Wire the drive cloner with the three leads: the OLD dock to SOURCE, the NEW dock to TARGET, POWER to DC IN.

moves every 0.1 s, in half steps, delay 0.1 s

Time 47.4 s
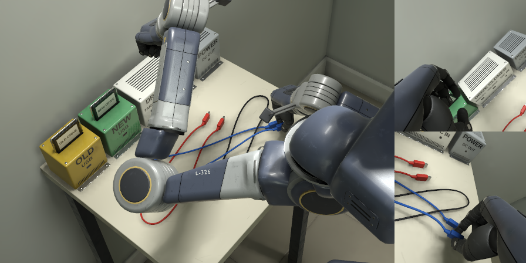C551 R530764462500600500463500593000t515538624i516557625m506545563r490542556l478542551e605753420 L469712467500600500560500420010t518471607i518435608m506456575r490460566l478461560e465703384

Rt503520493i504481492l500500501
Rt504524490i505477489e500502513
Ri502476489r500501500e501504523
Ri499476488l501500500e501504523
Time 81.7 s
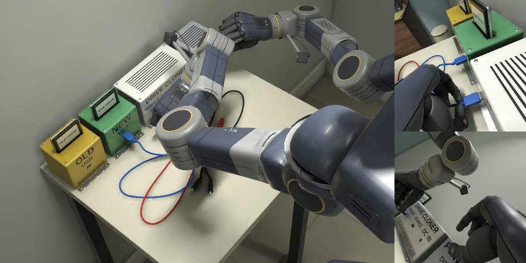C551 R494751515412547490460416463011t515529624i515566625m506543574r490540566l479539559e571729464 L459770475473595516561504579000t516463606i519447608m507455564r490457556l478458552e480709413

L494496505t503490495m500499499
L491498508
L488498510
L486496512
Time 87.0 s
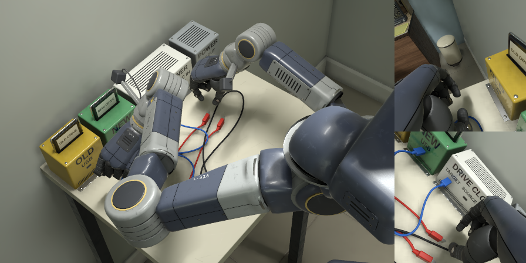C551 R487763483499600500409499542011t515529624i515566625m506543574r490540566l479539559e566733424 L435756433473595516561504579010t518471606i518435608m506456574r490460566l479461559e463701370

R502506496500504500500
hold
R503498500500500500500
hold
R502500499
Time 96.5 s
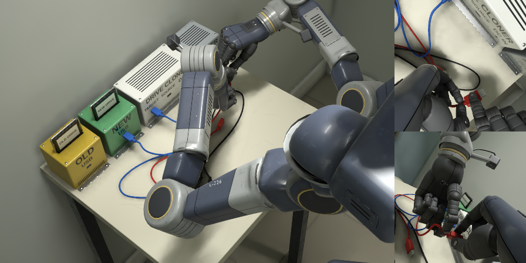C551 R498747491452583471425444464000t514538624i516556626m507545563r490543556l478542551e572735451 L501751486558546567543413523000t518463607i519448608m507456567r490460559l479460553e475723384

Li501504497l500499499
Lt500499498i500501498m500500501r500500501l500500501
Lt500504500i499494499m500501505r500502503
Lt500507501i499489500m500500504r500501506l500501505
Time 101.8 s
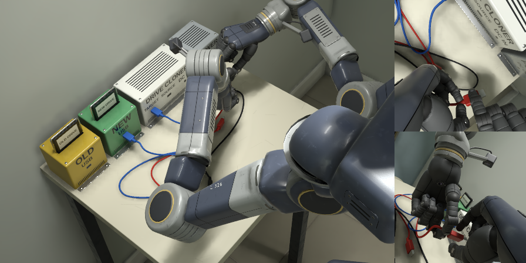C551 R498747491452583471425444464011t515528625i515566625m507543569r490540564l478540557e572736451 L502751487554544571542412522000t518464606i519447608m506455563r490458556l478458551e475725382

R521466509m500500502l501500501
R523462512m500500502l501500501
R522464510m500500502
R516476510501500502500t500501500m499500502 L502498499500500503500
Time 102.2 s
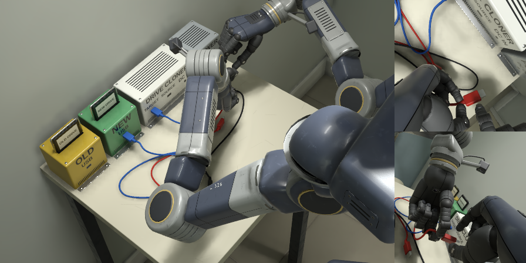C551 R502741493452583471425444464011t515528625i515565625m507543572r490541566l479539559e571734454 L502751487554544571542412522000t518464606i519447608m506455563r490458556l478458551e475725382

R508490506504498507500m499501502 L500500497495498507500
R501502510507496515500 L499502496488494513500
R497508521511494522500m500501501 L495502494481492521500
R493514535514494532500 L489508491473490530500
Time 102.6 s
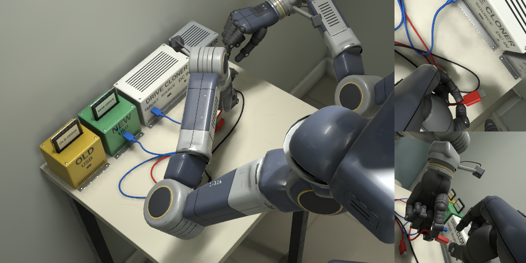C551 R503739495448581473429441461010t515529625i515565625m506543574r490541566l479539560e571734455 L501752486551550570546415527000t518464606i519447608m506455563r490458556l478458551e474723384

R489518546519492541500 L483516486468486537500e489452559
R487522556522490544500 L477520485465486540500e495452562
R485522560523490546500 L473522483465486540500e505460561
R487520550523492543500 L470526483467486538500e513472559
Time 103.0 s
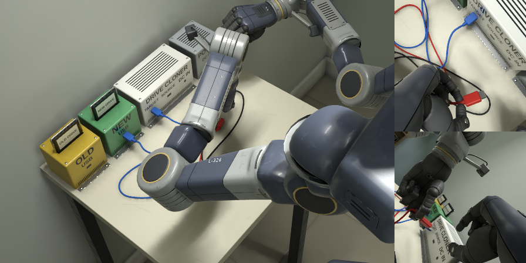C551 R499742505429567479450430449011t515529625i515565625m506544574r490541566l479539560e572732462 L497756483529575560562438548000t517464606i519447608m506455562r490458556l478458551e472714396

R491516536520494536500 L467528483467486538500e518476558
R495510519513496525500 L463530487468486537500e523480559
R499504508509498516500 L458532491470486536500e529484556
R501500502505498509500 L461532494473488530500
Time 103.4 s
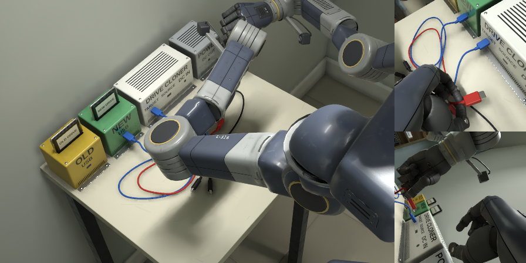C551 R496745514414548482472427437011t515529625i515565625m506544574r490541566l479539560e575725475 L488763479499592540569471566000t517464606i519447608m506455562r490458556l478458551e476708408

R502498499 L463528500481492521500
L470522502491496511500
L480514501
L490506501498500501500
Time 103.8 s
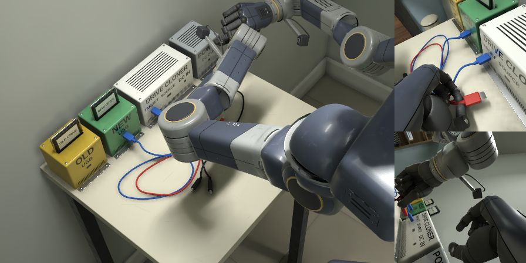C551 R496745515412545482476428435011t515529625i515565625m506544574r490541566l479539560e576724477 L479769479482595526567493574000t517464606i519447608m506455562r490458556l478458551e481707415

hold
hold
hold
hold
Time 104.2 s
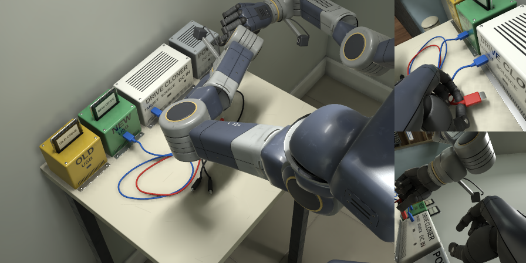C551 R496746515412545482476428435011t515529625i515565625m506544574r490541566l479539560e576724477 L477770479481595525567494574000t517464606i519447608m506455562r490458556l478458551e481708416

hold
R500498497 L500500497
hold
R502498496
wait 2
L497498503501498502500
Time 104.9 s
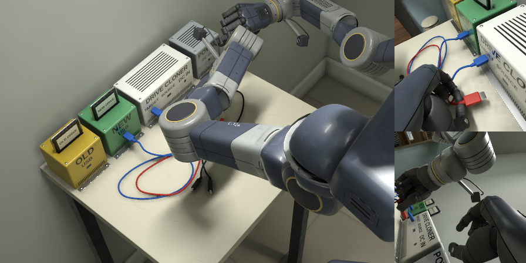C551 R496746515412545482476428435011t515529625i515565625m506544574r490541566l479539560e576724477 L477770479481595525567494574000t517464606i519447608m506455562r490458556l478458551e481708415

L492498506503496503500
L485498513503492503500
L480498520502488506500
L478498521502488506500
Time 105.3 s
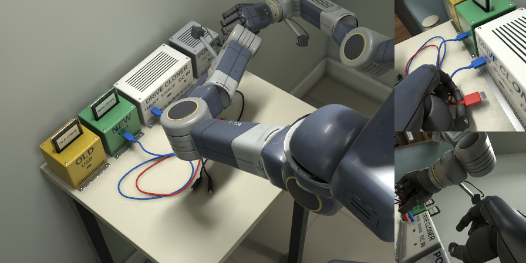C551 R496746515412545482476428435011t515529625i515565625m506544574r490541566l479539560e576724477 L475770482478594525564494577000t517464606i519447608m506455562r490458556l478458551e483707418

L481498518502490506500
L485498513
L488496507501498502500
L490496506
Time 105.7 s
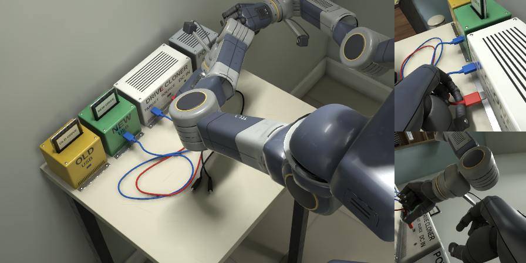C551 R496746515412545482476428435011t515529625i515565625m506544574r490541566l479539560e576724477 L471770485474593525560495580000t517464606i519447608m506455562r490458556l478458551e486707421

L492498506
L494498505
L494498505
hold
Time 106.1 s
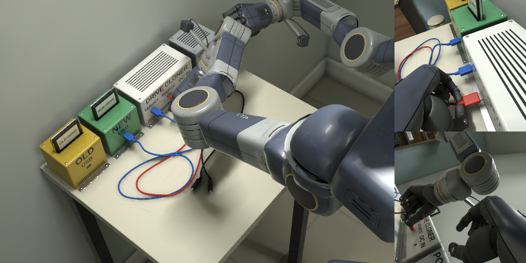C551 R496745514412545482476428435011t515529625i515565625m506544574r490541566l479539560e576724477 L469770486474593525559495580000t516463606i519447608m506455562r490458556l478458551e487706422

hold
L494498502498500501500t502495498i501507497r500499500
L494498502495500504500t503491496i502509495m500500501
L493498504i502510494
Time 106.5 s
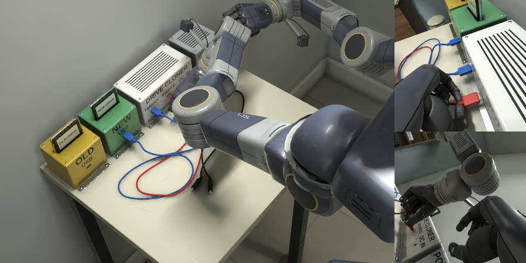C551 R496745514412545482476428435011t515529625i515565625m506544574r490541566l479539560e576724477 L469770486473593524559496580000t516463606i519447608m506455562r490458556l478458551e487706422

L492498506
L488498510
L486498512m500500499r499499499
L485496513
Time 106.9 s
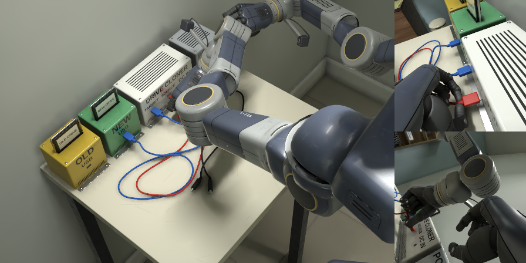C551 R496745514412545482476428435011t515529625i515565625m506544574r490541566l479539560e576724477 L469770487472593522559498581000t516463606i520447608m506455563r490457556l478458551e488706424

L483496517
R498500501 L483496517
L485496513
hold
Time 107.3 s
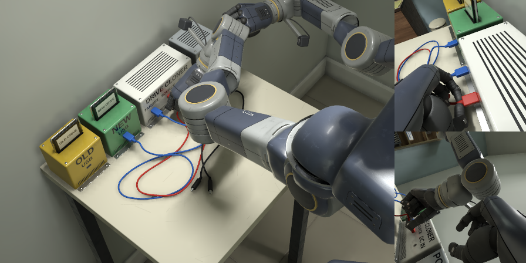C551 R496745514412545482476428435011t515529625i515565625m506544574r490541566l479539560e576723477 L468770488472593522559498581000t516462605i520446608m506455562r490457556l478458551e489706425

hold
hold
R505502496 L496498501e493492498
R512502490 L505498490t503492496
